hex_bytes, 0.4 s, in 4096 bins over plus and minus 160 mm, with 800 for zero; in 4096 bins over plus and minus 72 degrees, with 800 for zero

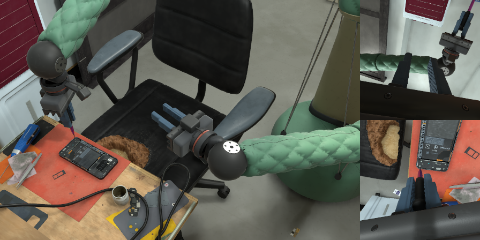R -314 723 658, 0 100 0, -20 0 -98, 15. L -51 637 602, -72 0 70, -70 0 -72, 28. Camera 817, -1 74 67, 100 1 0

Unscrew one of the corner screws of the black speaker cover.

7FD80B7FC80A7FCD33FFE7FC7FC7FF800800800BE9
